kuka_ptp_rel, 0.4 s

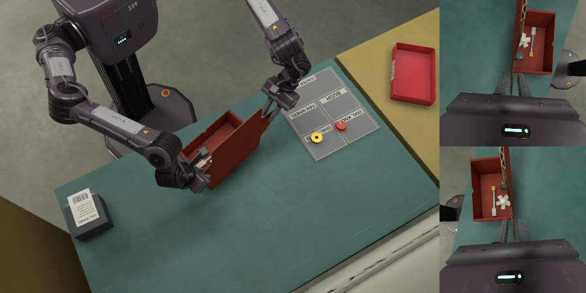R joints 111 23 -121 51 -66 53 -143, 653 -158 989, 0 47 -88, 100 0 0, 21. L joints 109 20 -118 48 -68 51 -144, 655 136 988, -1 -47 -88, -100 1 0, 21. Torso joints 661. Base. Camera 989 -393 2078, -31 28 -91, 70 71 -2

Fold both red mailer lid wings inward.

R: PTP_REL {A1 -0.72, A2 0.05, A3 0.53, A4 0.32, A5 0.56, A6 -0.83, A7 0.48}
L: PTP_REL {A1 -0.71, A2 0.20, A3 0.66, A4 0.59, A5 0.59, A6 -1.00, A7 0.59}
